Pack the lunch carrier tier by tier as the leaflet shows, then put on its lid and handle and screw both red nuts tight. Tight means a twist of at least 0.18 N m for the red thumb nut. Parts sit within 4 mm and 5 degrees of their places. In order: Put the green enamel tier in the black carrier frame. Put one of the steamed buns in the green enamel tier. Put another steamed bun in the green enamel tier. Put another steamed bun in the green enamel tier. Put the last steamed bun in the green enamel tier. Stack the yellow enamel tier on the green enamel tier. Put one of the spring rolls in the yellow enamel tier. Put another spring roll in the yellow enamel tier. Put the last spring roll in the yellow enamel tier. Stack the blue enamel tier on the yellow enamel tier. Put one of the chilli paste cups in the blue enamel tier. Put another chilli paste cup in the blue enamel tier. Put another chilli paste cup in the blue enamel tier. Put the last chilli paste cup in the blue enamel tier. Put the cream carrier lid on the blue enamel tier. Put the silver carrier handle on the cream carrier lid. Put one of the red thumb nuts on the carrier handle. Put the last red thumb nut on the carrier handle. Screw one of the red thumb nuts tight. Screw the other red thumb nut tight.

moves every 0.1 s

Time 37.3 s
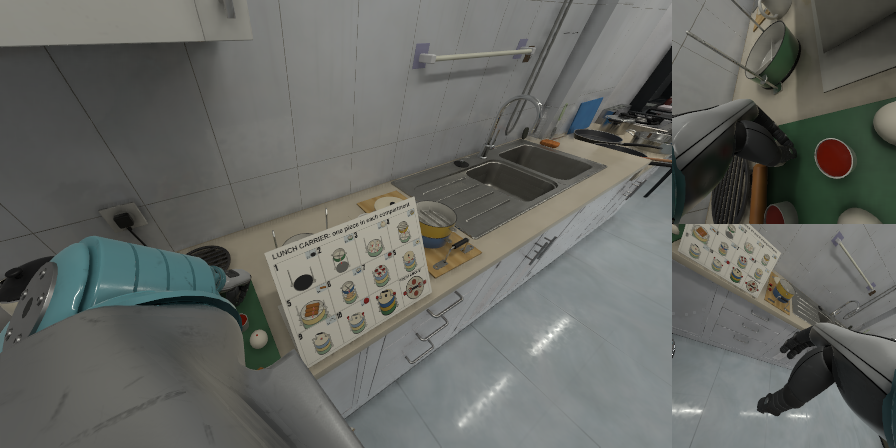C540 R643575225500600500490500599078t515500624i524593626m506593626e606540147 L434647346481598495458487410000t515460625i517447626m506456574e408590261 E549540

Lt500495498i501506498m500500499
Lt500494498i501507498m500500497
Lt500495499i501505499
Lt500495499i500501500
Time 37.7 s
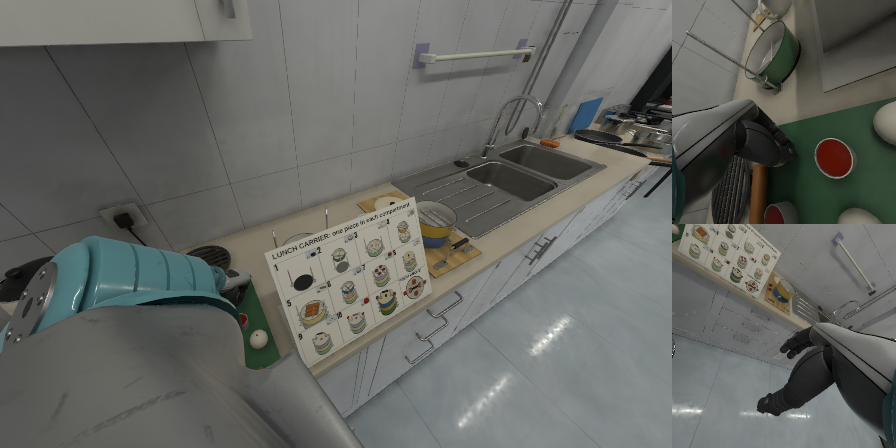C540 R643575225500600500490500599078t515500624i524593626m506593626e606540147 L434647346481598495458487410000t515461625i517450625m506456571e408590261 E549540

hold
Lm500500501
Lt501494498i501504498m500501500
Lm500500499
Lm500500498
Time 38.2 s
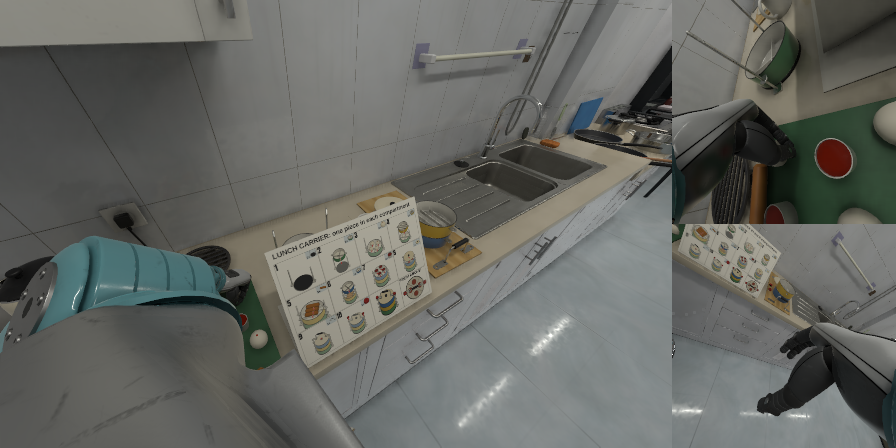C540 R643575225500600500490500599078t515500624i524593626m506593626e606540147 L434647346481598495458487410000t515459624i517448625m506457571e408590261 E549540

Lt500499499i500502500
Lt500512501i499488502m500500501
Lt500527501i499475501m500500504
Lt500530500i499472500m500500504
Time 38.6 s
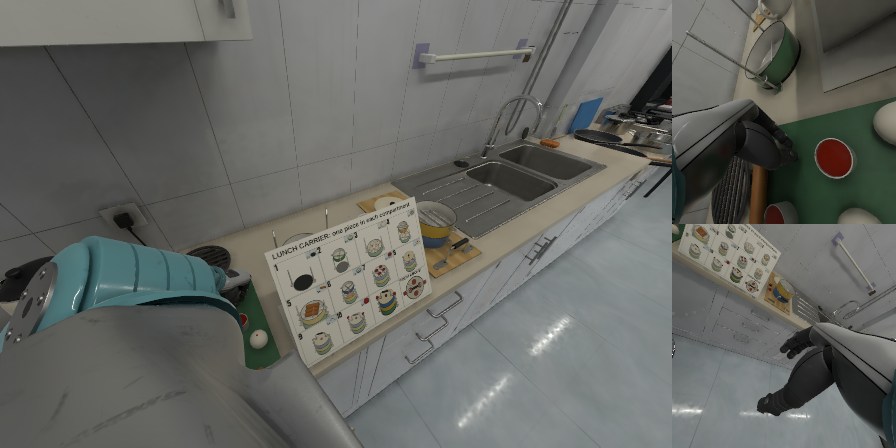C540 R643575225500600500490500599078t515500624i524593626m506593626e606540147 L434647346481598495458487410007t515469625i516437628m506456571e408590261 E549540

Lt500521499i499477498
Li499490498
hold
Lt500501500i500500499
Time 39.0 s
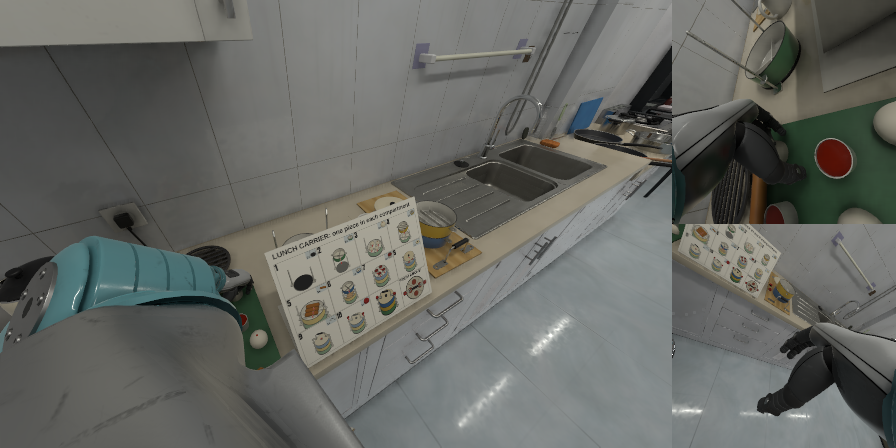C540 R643575225500600500490500599078t515500624i524593626m506593626e606540147 L434647346481598495458487410038t515490624i515417626m506456574e408590261 E549540

L500495500t500499500i500500499
L500486500t500499500
L500480500
L500480500
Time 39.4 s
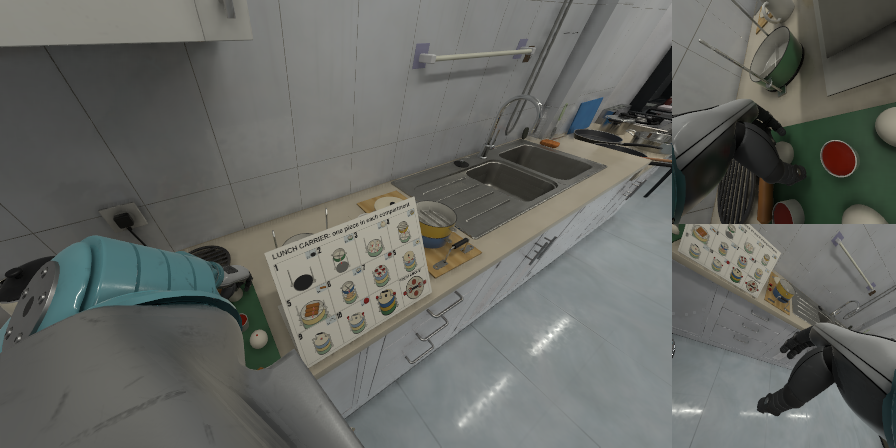C540 R643575225500600500490500599078t515500624i524593626m506593626e606540147 L434642346481598495458487410037t515489624i515417625m506456574e407589261 E549540

L500486500
L500493500
hold
hold
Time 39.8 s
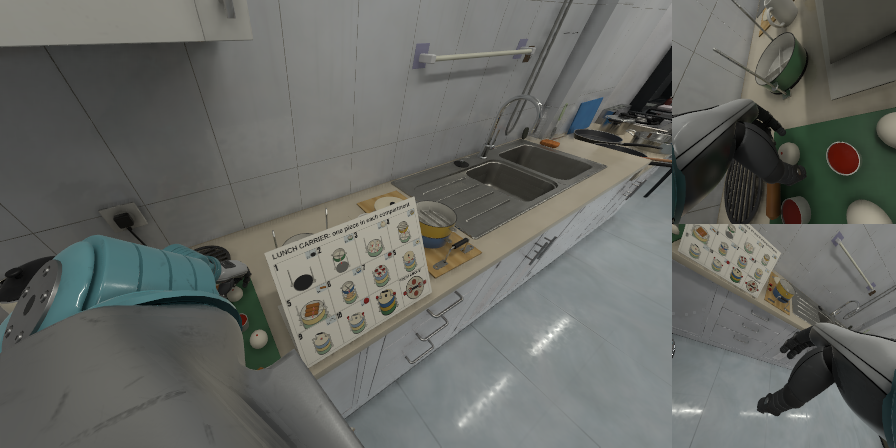C540 R643575225500600500490500599078t515500624i524593626m506593626e606540147 L434639346481598495458487410037t515489624i515417625m506456574e405587261 E549540

hold
L494500508
L489500515
L487500518
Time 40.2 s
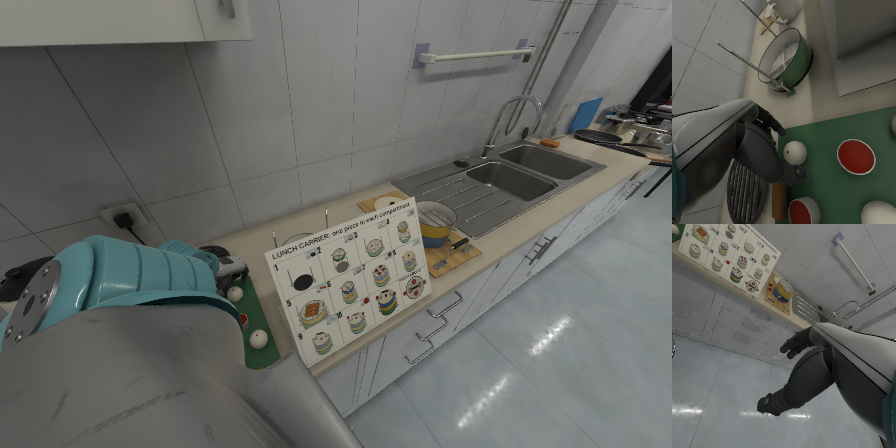C540 R643575225500600500490500599078t515500624i524593626m506593626e606540147 L431639350481598495458487410037t515489624i515417625m506456574e404587264 E549540

L489500516
L493500509
hold
L500500500
hold
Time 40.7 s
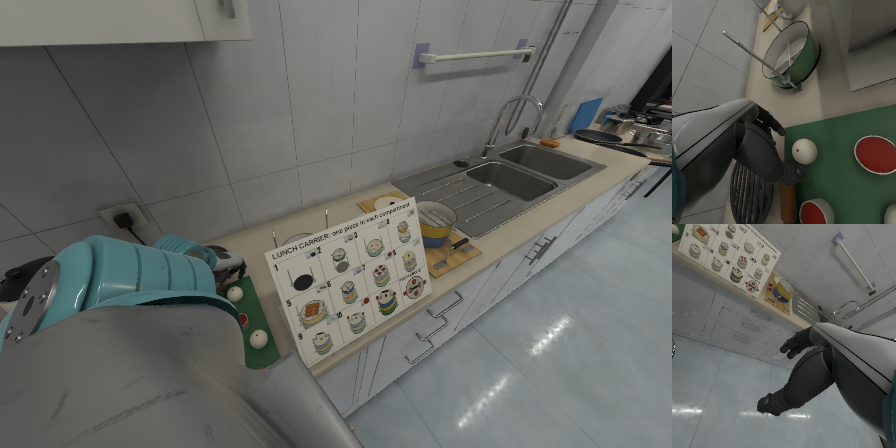C540 R643575225500600500490500599078t515500624i524593626m506593626e606540147 L429639354481598495458487410037t515489624i515417625m506456574e403587268 E549540

hold
L500509500
L499518500
L499521500
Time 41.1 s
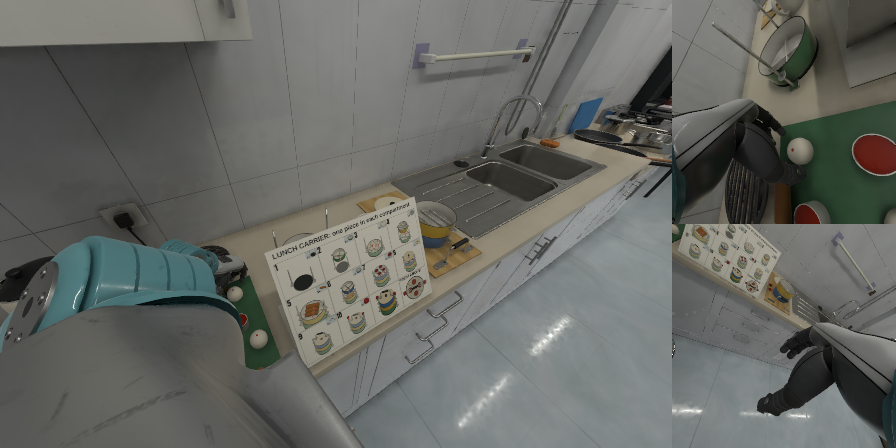C540 R643575225500600500490500599078t515500624i524593626m506593626e606540147 L429643354481598495458487410037t515489624i515417625m506456574e404588267 E549540

L500518500
L500511500
hold
hold
L500500500t500498500i500504500
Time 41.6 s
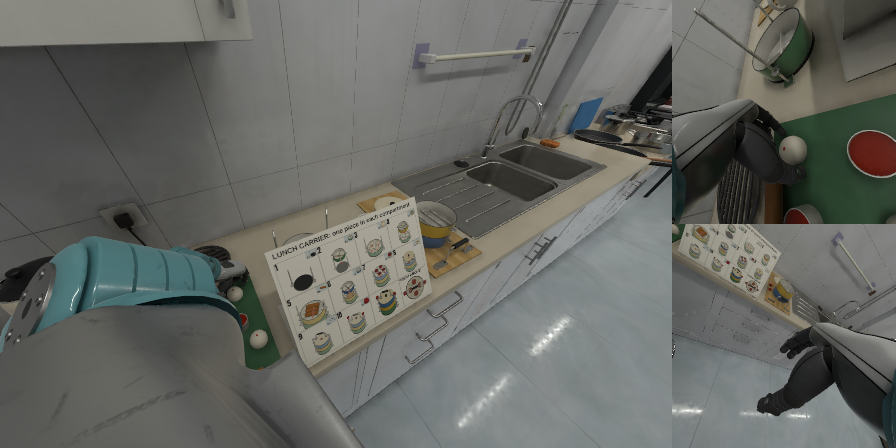C540 R643575225500600500490500599078t515500624i524593626m506593626e606540147 L429647354481598495458487410037t515489624i515417625m506456574e406589267 E549540

Lt500495500i500506500
hold
Lt500496500i500505500
Lt500496500i500505500
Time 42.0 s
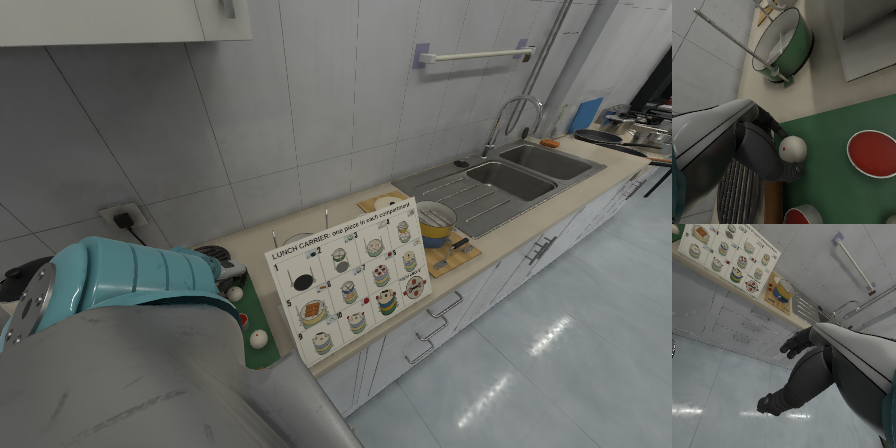C540 R643575225500600500490500599078t515500624i524593626m506593626e606540147 L429647354481598495458487410029t515484624i515424625m506456574e406589267 E549540

hold
Lt500496500i500504500
Lt500496500i500504500
Lt500496500i500504500
Lt500499500i500499500
Lt501496499i501503499m500500499
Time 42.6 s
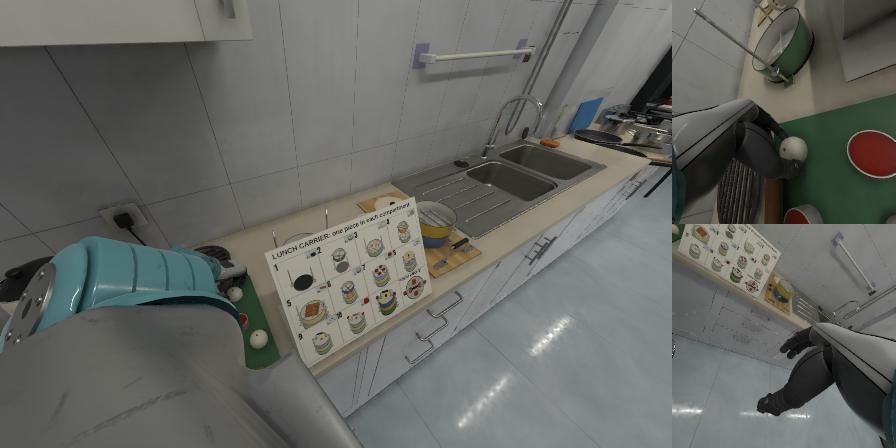C540 R643575225500600500490500599078t515500624i524593626m506593626e606540147 L429647354481598495458487410023t515480625i515427625m506456574e406589267 E549540

Lm500500497
Li500505500
Lt500497500i500504500m500500497
Lm500500497
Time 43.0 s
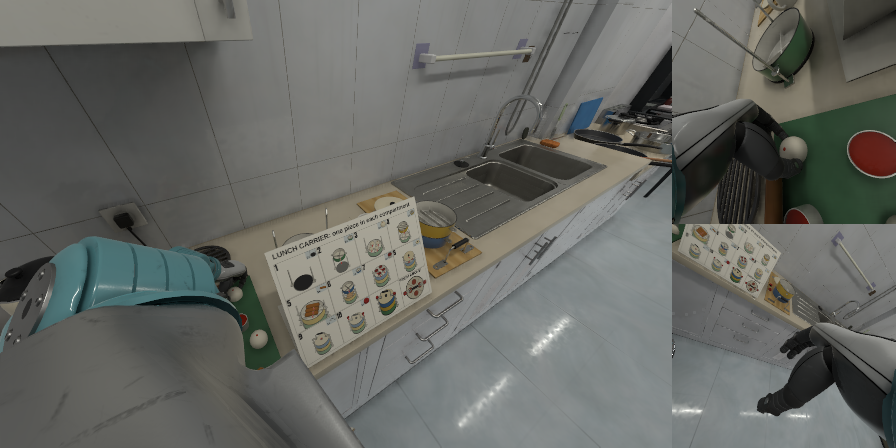C540 R643575225500600500490500599078t515500624i524593626m506593626e606540147 L429647354481598495458487410022t516480624i515429625m507456570e406589267 E549540

Lt500496500i501504500m500500497
Lt500495499i501504499
hold
L500494500i500505499m500500499
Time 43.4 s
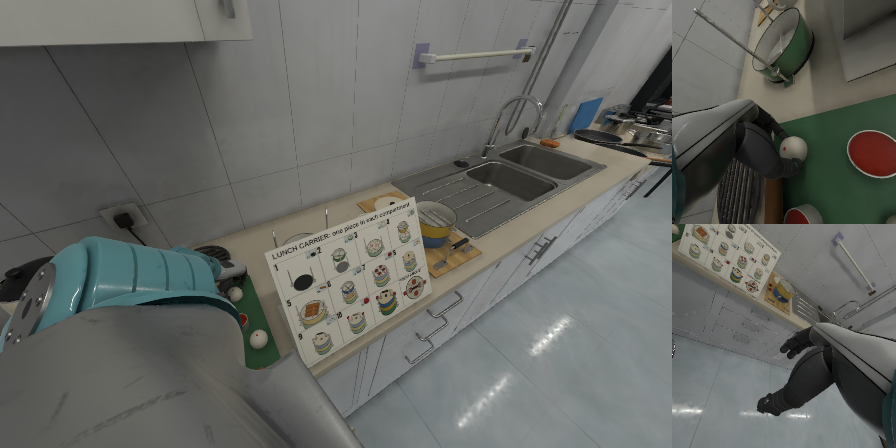C540 R643575225500600500490500599078t515500624i524593626m506593626e606540147 L429647354481598495458487410020t516479624i516429625m507456568e406589267 E549540

L500483500
L501468501
L503456502500499500500
L509451506500496500500
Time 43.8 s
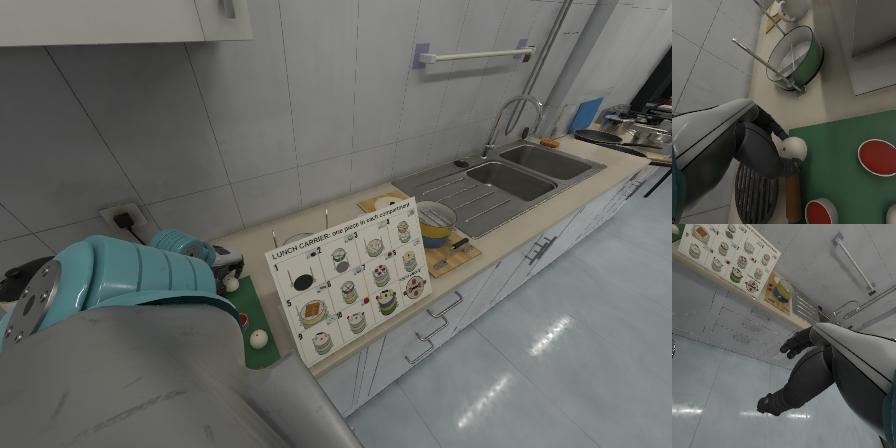C540 R643575226500600500490500599078t515500624i524593626m506593626e606540147 L430633354481598495459487410020t515478624i515430625m507456567e403586268 E549540

L517451513500492500500
L524453519500490500500
L527456522500488500500
L529460526500488500500
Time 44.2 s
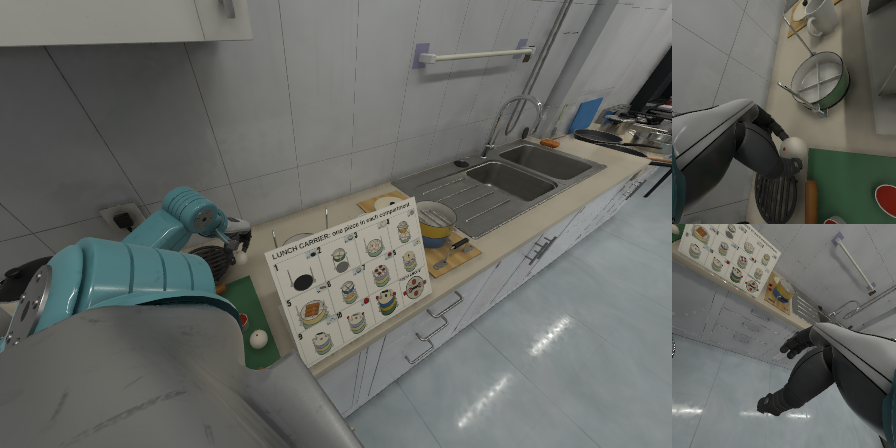C540 R643575225500600500490500599078t515500624i524593626m506593626e606540147 L440614362482598492473488404020t515478624i515430625m507456567e401584283 E549540

L531465530500488500500
L533471535499488500500
L533477539499488500500
L534481541500488500500e517470561
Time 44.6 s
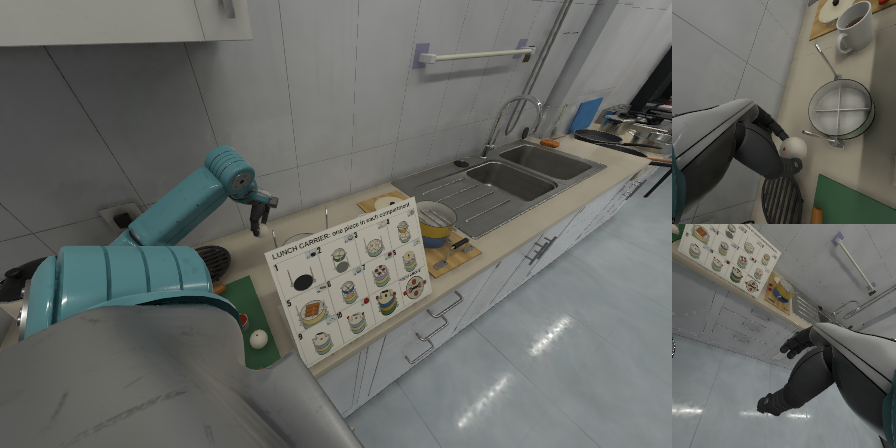C540 R643575225500600500490500599078t515500624i524593626m506593626e606540147 L454602376484598488490487401020t515478624i515430625m507456567e407579310 E549540

L534483541501488500500
L532490538501489500500
L527501533500491500500
L518515523500494499500
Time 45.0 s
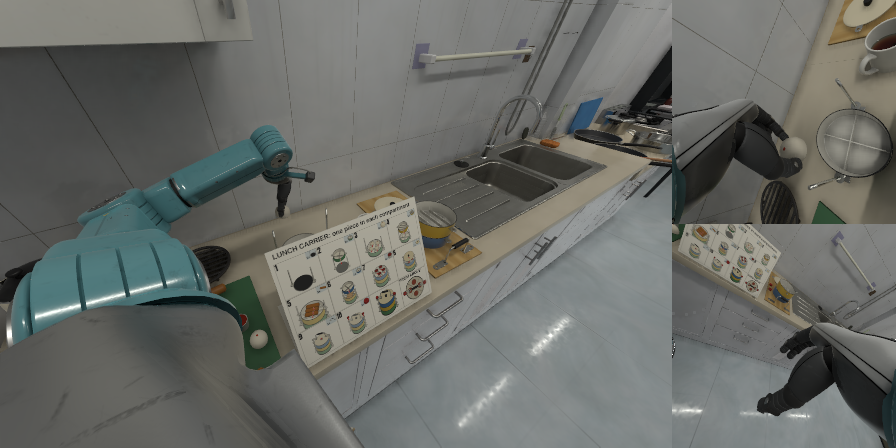C540 R643575225500600500490500599078t515500624i524593626m506593626e606540147 L466600391484598486505487401020t515478624i515430625m507456567e415563331 E549540

L509528511501497499500e504492507
L503538503
L501541500
L501541499
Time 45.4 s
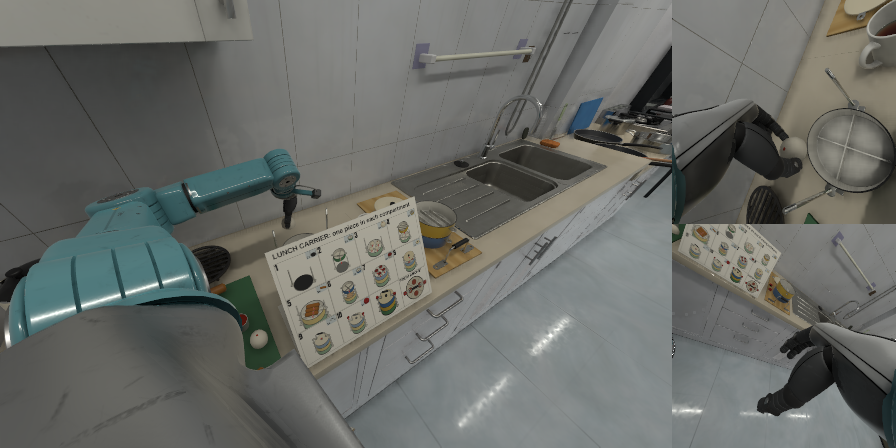C540 R643575226500600500490500599078t515500624i524593626m506593626e606540147 L467615393485598486507487401020t515478624i515430625m507456567e416563332 E549540

L501540499
L500539500
L500539500
L500539500
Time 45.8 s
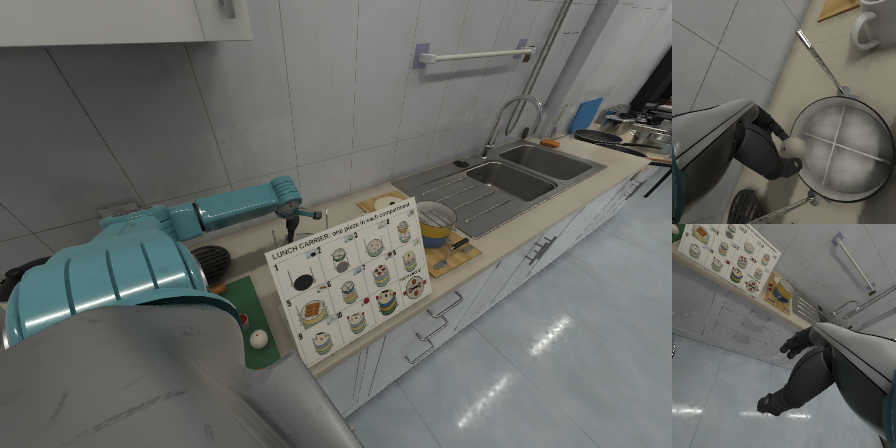C540 R643575225500600500490500599078t515500624i524593626m506593626e606540147 L467631393485598486507487401019t515478624i515430625m507456567e418570330 E549540

L500539500
L500536500
L501529500
L500520499
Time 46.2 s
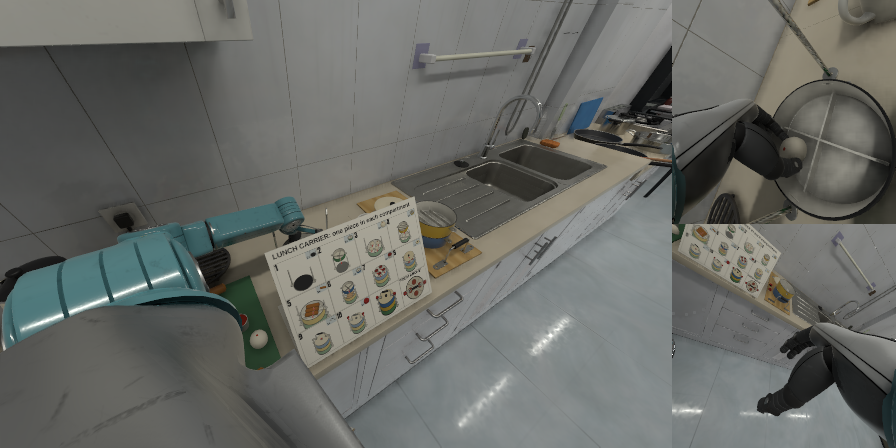C540 R643575225500600500490500599078t515500624i524593626m506593626e606540147 L467645393486598486506487401019t515478624i515430625m507456567e421578328 E549540

L500509499
L500502500
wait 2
L500501500
L500502499t499497500i500503500
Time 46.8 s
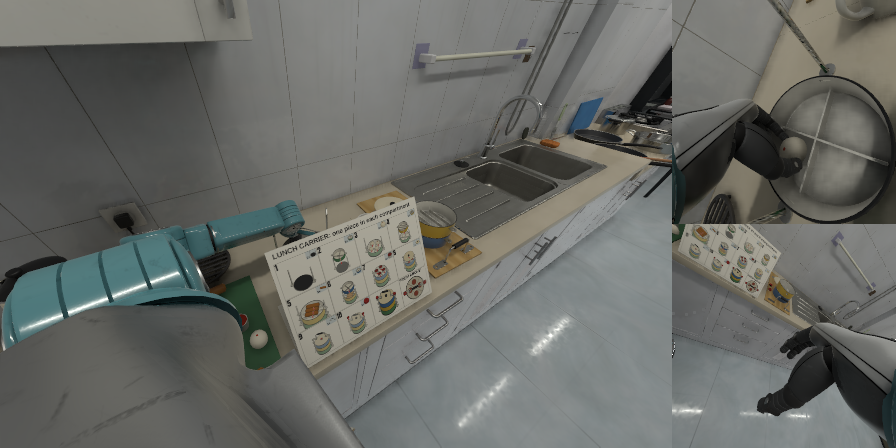C540 R643575225500600500490500599078t515500624i524593626m506593626e606540147 L467646393486598487506487401019t515478624i515430625m507456567e422579327 E549540

Lt500499500i500501500
Lt500501500i500499500
Li500499500
Lt500502500i500498500
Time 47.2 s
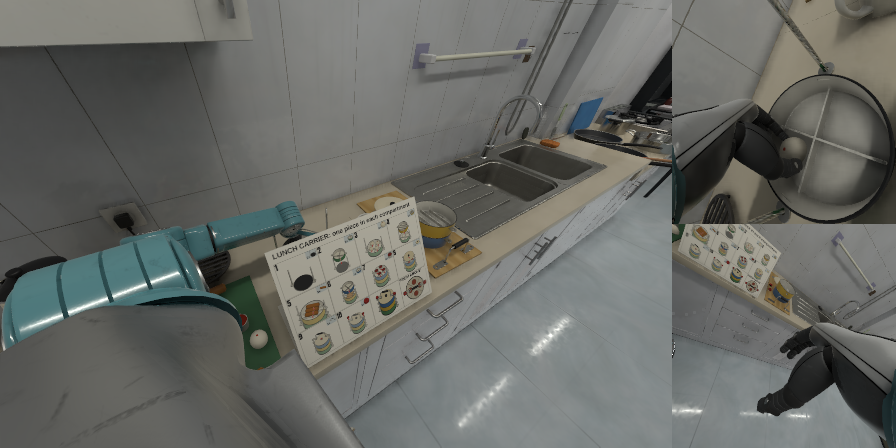C540 R643575225500600500490500599078t515500624i524593626m506593626e606540147 L467646393486598487506487401021t515479624i515429625m507456567e422579327 E549540

Lt500503500i500497500
Lt500504500i500496500
Li500496500m500500501
Lm500500504
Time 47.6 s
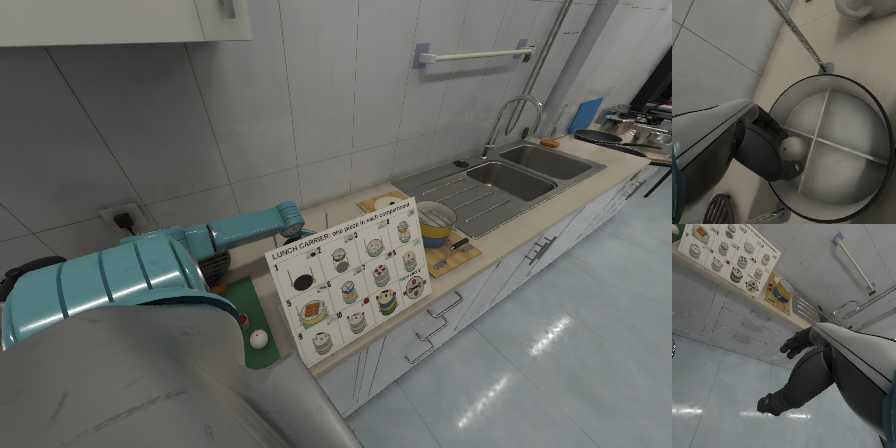C540 R643575225500600500490500599078t515500624i524593626m506593626e606540147 L467646393486598487506487401027t515483624i515425625m507456567e422579327 E549540

Li500498500m500500505
L500498500m500500505
L500488500
L500475501e493483506
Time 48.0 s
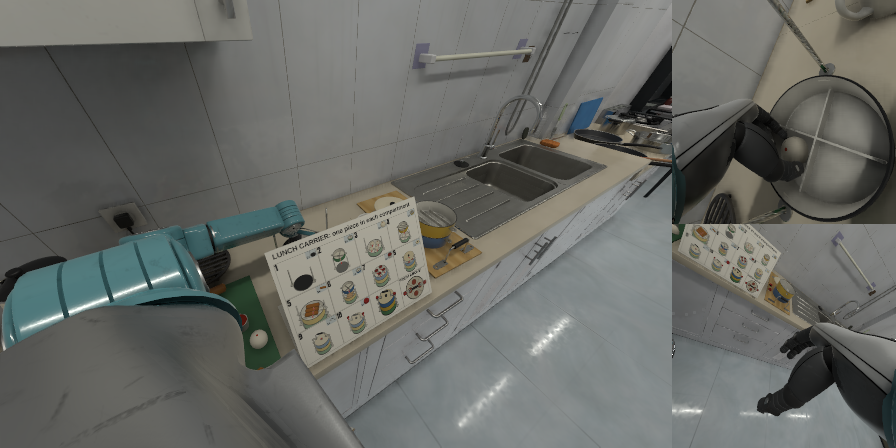C540 R643575225500600500490500599078t515500624i524593626m506593626e606540147 L467645392486598487506487401028t515483624i515423625m507456573e421578327 E549540

L500459501
L500449500m500500501
L500444499
L500443499t500503500i500497500
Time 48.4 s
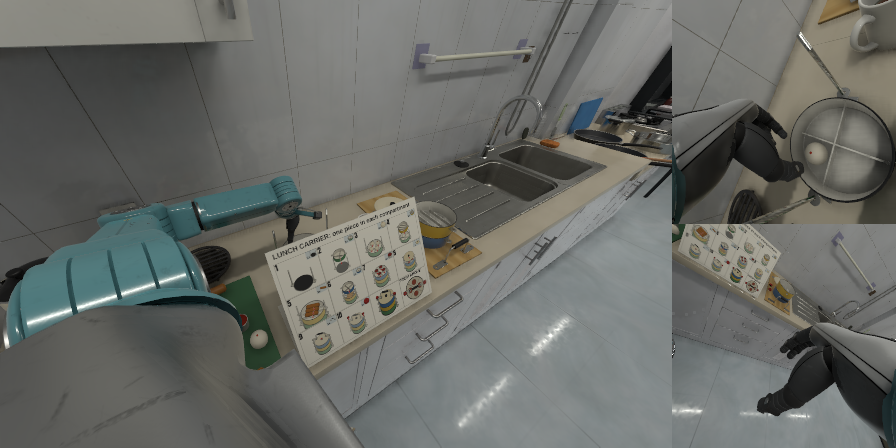C540 R643575226500600500490500599078t515500624i524593626m506593626e606540147 L467625393486598487506488401028t515483624i515423625m507456574e417567331 E549540

L498444497t500506500i500494500
L495448490499500499500
L487467474499500497500
L477487459499500495500
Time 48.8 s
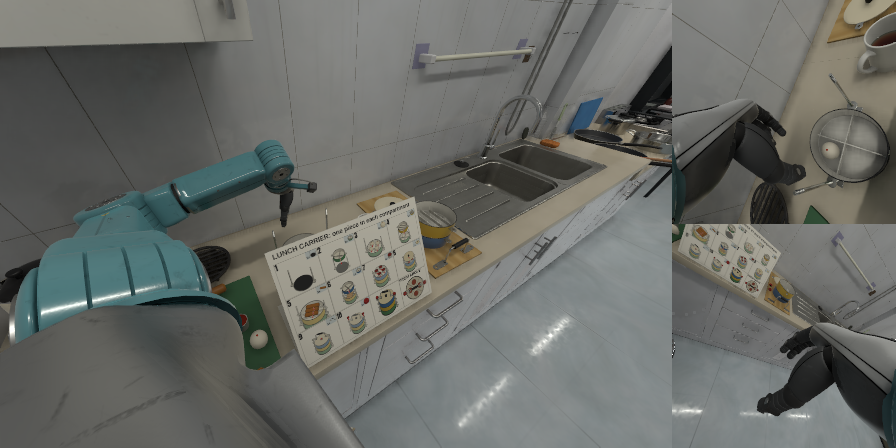C540 R643575226500600500490500599078t515500624i524593626m506593626e606540147 L465605388488598487506487401037t515489624i515417625m507456574e413565328 E549540

L470499451500500495500
L468503450500500495500
L467507451500500495500
L465510453500500495500
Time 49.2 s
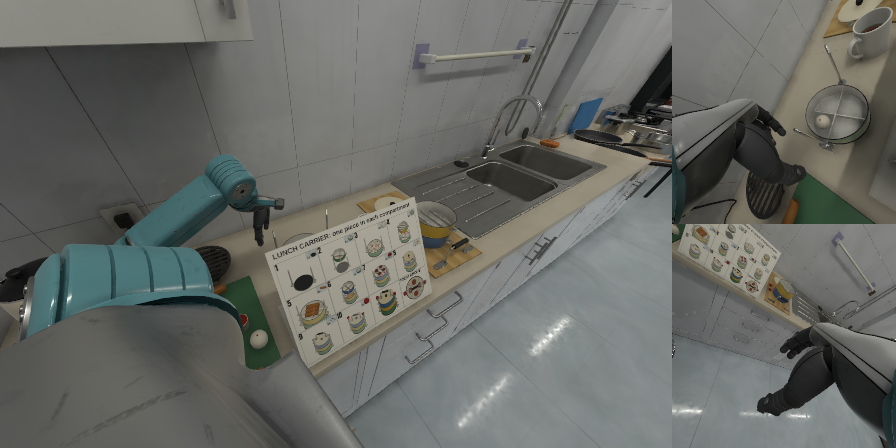C540 R643575226500600500490500599078t515500624i524593626m506593626e606540147 L453606368496599488504488401037t515489624i515417625m507456574e405581304 E549540

L462515457499500495500
L459520462499500495500e494509426
L456524469500500494500
L455527474500500494500
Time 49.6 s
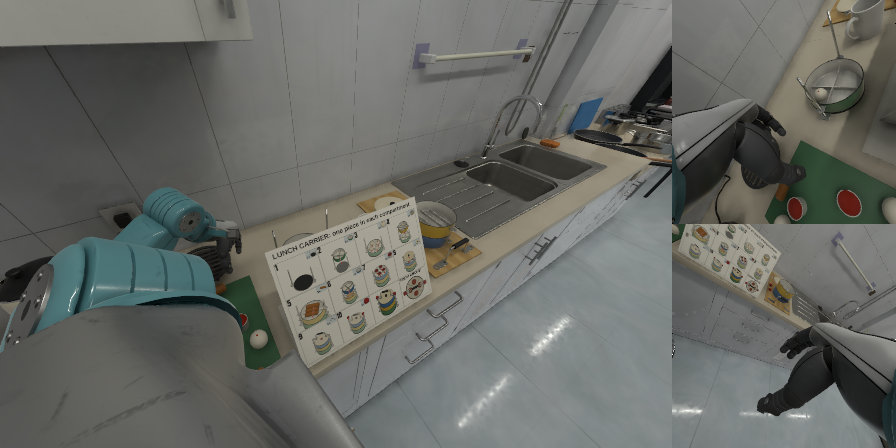C540 R643575225500600500490500599078t515500624i524593626m506593626e606540147 L436613352504599488503488401037t515489624i515417625m507456574e402586273 E549540

L454530478500500495500
L454531480500500495500
L454531480500500495500
L455531480500501495500
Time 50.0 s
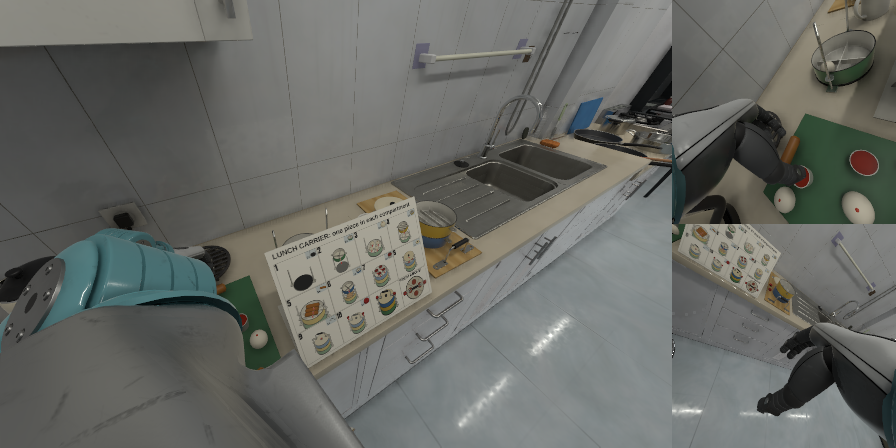C540 R643575225500600500490500599078t515500624i524593626m506593626e606540147 L417625343512599488502487401037t515489624i515417625m507456574e405585254 E549540

L456530481500501495500
L459528483500500495500
L467522486501500496500
L477515490
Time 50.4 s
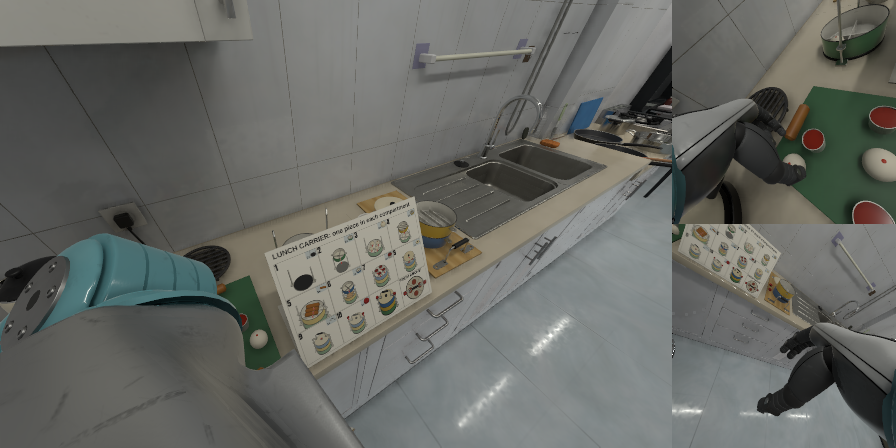C540 R643575225500600500490500599078t515500624i524593626m506593626e606540147 L401637336519597488500488401037t515489624i515417625m507456574e407583249 E549540

L488508495500500499500
hold
hold
hold
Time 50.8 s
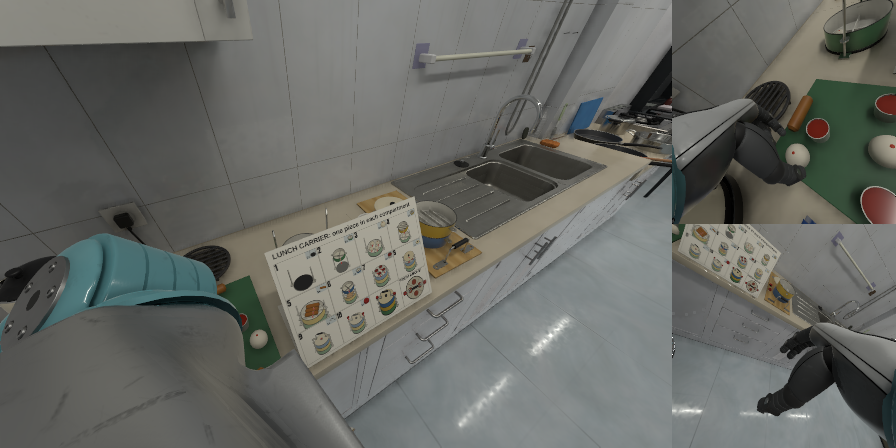C540 R643575225500600500490500599078t515500624i524593626m506593626e606540147 L398639335520597488500488401037t515489624i515417625m507456574e407583249 E549540

L500509500
L499518500
L499521500
L499518500
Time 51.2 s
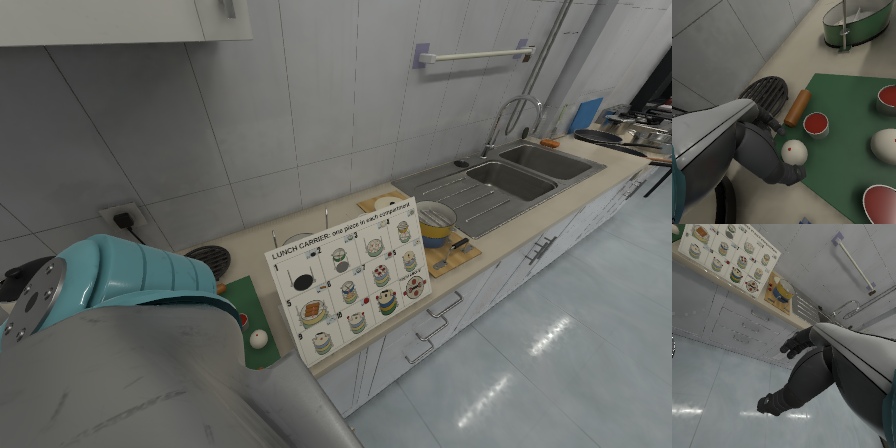C540 R643575225500600500490500599078t515500624i524593626m506593626e606540147 L398644335520597488500488401037t515489624i515417625m507456574e408585250 E549540

L500511499
hold
hold
Lt500496500i500503500
Lt500494500i500505500
